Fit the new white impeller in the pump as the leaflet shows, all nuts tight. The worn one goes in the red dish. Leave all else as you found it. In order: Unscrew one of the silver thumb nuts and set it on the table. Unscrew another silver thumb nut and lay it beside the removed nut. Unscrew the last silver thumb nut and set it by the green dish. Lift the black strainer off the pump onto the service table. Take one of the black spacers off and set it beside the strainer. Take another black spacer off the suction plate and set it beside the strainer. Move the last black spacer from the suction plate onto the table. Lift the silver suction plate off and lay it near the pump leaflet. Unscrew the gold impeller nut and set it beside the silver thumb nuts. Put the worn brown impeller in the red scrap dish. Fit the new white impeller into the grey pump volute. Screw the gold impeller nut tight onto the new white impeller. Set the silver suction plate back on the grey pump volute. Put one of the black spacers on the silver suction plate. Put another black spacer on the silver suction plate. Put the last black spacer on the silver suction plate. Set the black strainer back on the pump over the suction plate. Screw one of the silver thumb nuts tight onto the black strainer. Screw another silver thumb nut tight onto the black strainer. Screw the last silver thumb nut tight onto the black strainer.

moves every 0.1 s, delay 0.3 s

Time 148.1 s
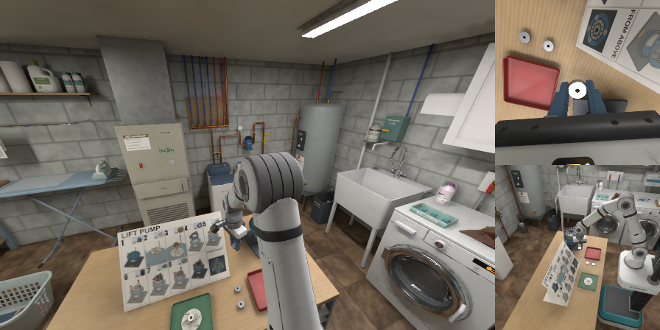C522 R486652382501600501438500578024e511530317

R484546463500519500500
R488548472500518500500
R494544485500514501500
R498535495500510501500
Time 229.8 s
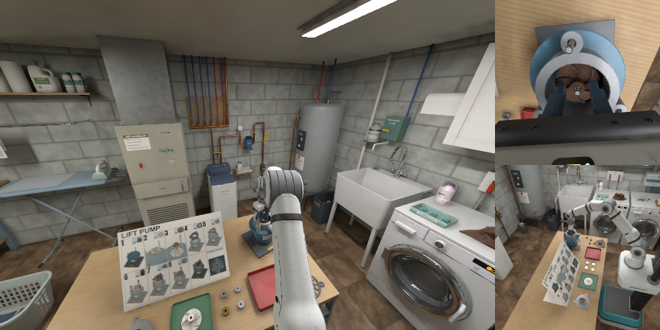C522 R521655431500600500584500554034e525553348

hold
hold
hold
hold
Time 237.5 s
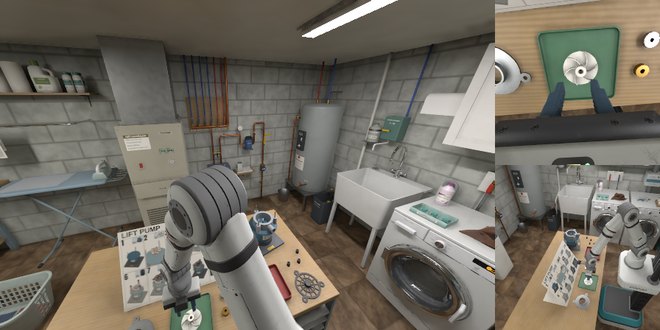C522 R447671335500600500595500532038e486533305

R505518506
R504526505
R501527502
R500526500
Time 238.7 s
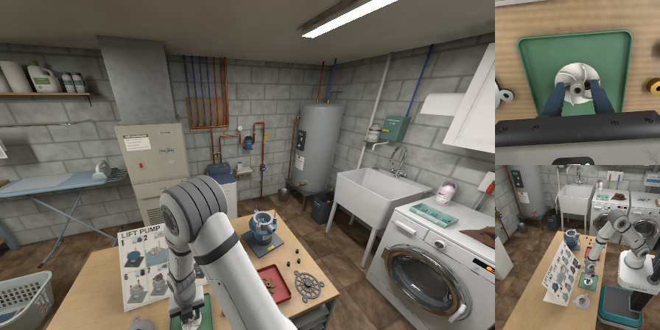C522 R449686337500600500595500532038e477542314

hold
hold
hold
hold
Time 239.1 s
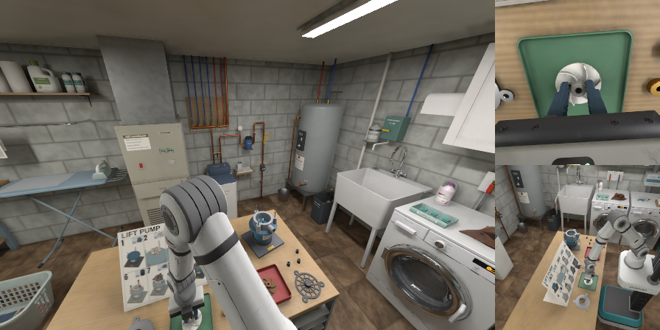C522 R449687337500600500595500532022e477542314

R500487500
R501472501
R506460506
R512456513500499500500
R520459526500498500500
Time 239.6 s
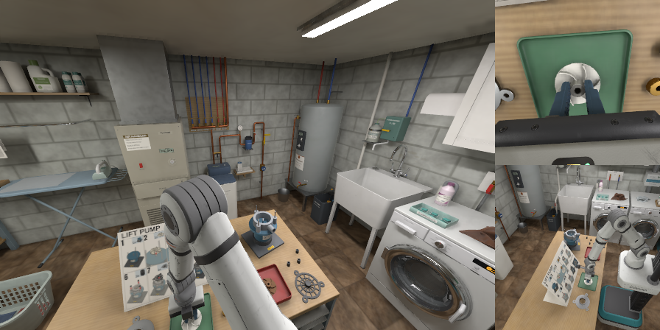C522 R449685337500600500595500532021e479541313

R529464537500497500500
R534468543500497500500
R534469544500497500500
R534469544500497499500
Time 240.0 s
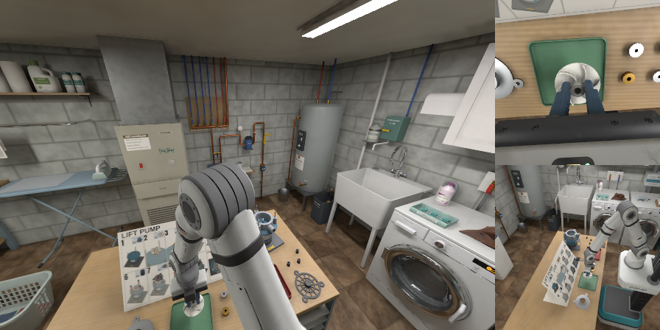C522 R453668343500600500594500534021e491532307

R534469544501496499500
R535470544501496499500
R535470544501497499500
R534469544500497500500
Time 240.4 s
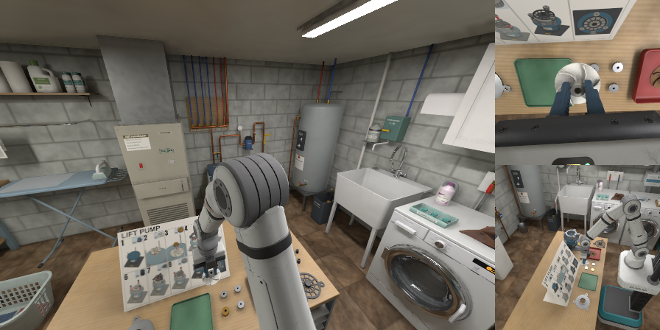C522 R467655361499600499593501538021e503528308

R534470544500497500500
R535472545500496499500
R536475546501496499500
R537482548501497500500
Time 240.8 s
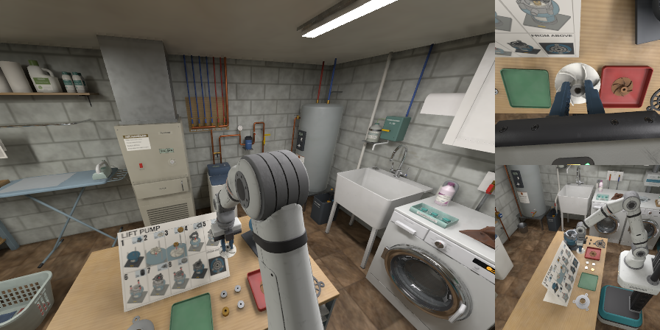C522 R481642379500600500591500542021e511527310

R538489549501497500500
R539496550500497500500
R539499550500497499500
R538500549501497499500
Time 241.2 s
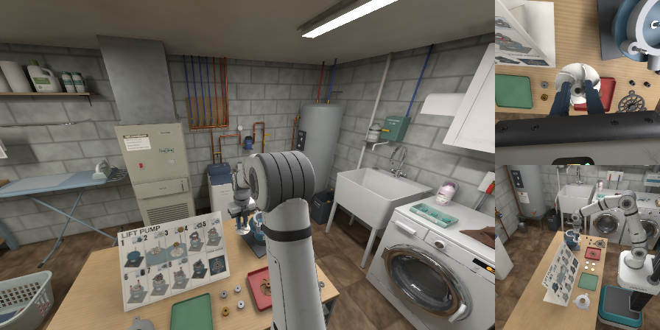C522 R496631399500600500588500547021e516530318

R536500546501496500500
R529500537
R521500526
R510499513501499499500
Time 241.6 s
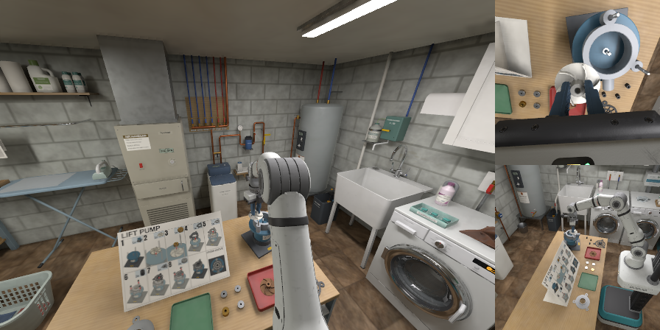C522 R512630419500600499586500551021e521539333

R503499504
hold
hold
R500512499
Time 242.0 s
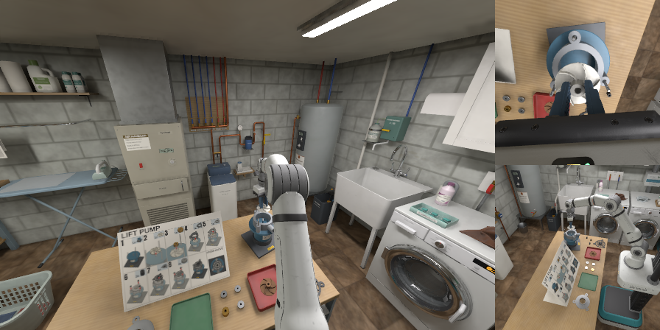C522 R521630431500600500585500553021e525546341

R499524499
R499533500
R500534501
R500529500
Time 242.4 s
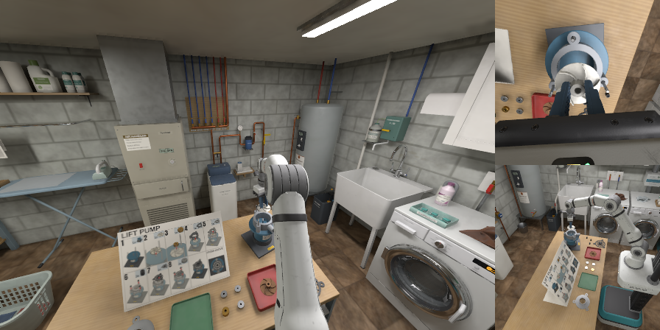C522 R521632431500600500584499554021e525546342

R500521500
R500519499
R500520500
R500519500
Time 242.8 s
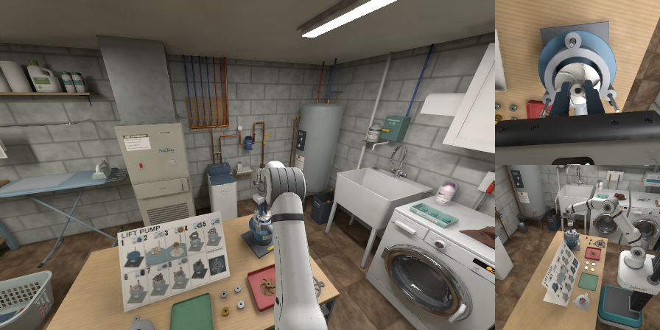C522 R521645431500600500584500554021e525550345

R500516500
R500509499
hold
hold
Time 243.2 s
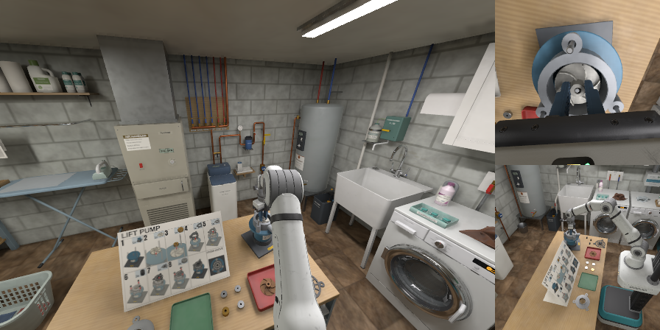C522 R521653432500600500584500554021e525553348

R500500500500500500511
hold
hold
hold
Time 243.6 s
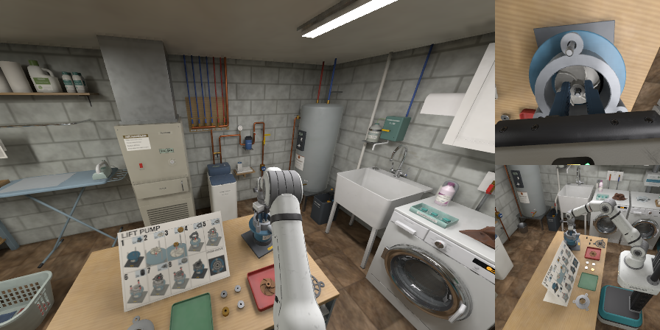C522 R521656431500600500584499554021e525553349

hold
hold
R500486500
R500471500
R500457500
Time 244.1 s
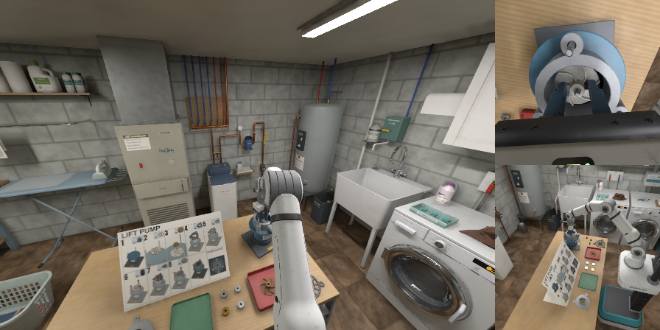C522 R521656431500600500584500554032e525553349

R500455498500500500506
R497462493500498500500
R492475483499495500500
R484487468499490500500
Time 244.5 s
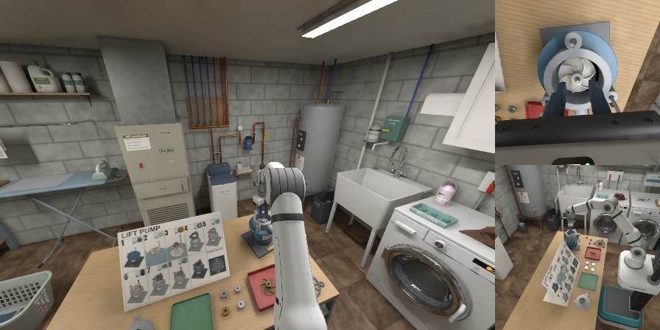C522 R521643432500600501584499554032e525550346

R477495454500485500500
R473499445500482500500
R472501442500481500500
R473506443500481500500
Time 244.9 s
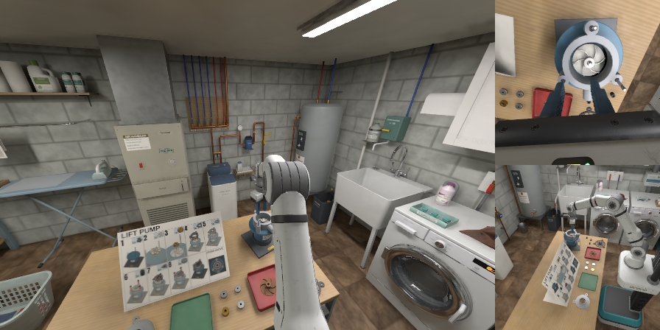C522 R516634422500600500578500562038e523542337

R473513444499481500500
R473520445499481500500
R474527448499481500500
R475530449500481501500
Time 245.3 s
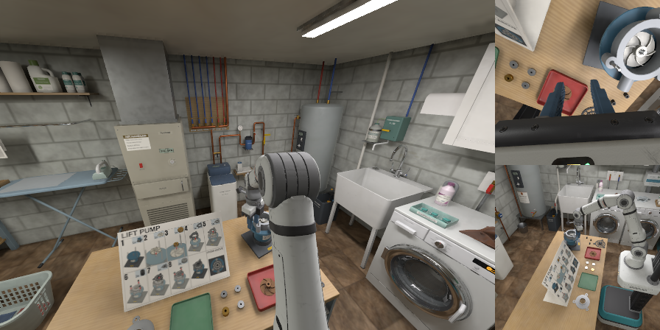C522 R505635398500600501559499581038e520531320

R476532450500481501500
R476532450499482500500
R476532450499482500500
R476531451500481500500
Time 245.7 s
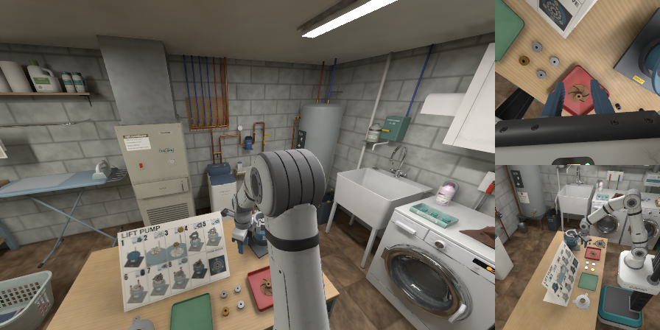C522 R495647376500600501534499594038e516527310

R477532451500481500500
R479538457500481500500
R484542467499482500500
R491539482499485501500
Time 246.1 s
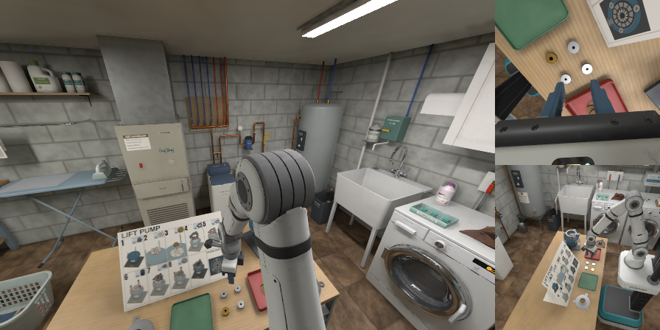C522 R485660356501600501508499600038e511526307

R497530493500490501500
R500516498500495500500
hold
hold
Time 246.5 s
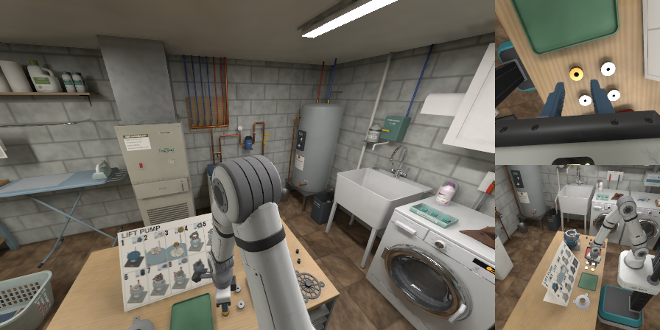C522 R480676344500600500484500599038e501531313

hold
R500511501
R500521501
R500526500
